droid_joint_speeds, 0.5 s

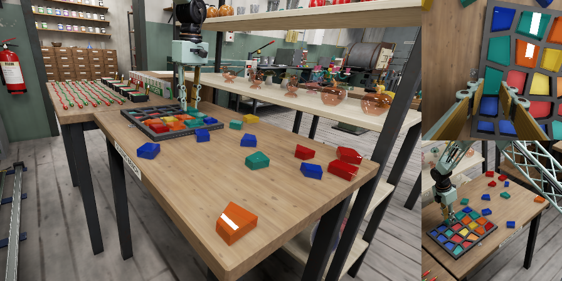R joints -9 53 92 0 35 -81, 871 138 854, 0 0 -100, -100 0 0, 37. Torso joints 165. Camera 384 -637 1073, 58 72 -38, 80 -60 6

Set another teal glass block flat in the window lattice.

[0.00, 0.02, 0.00, 0.00, -0.02, 0.00, 0.84, 0.000]
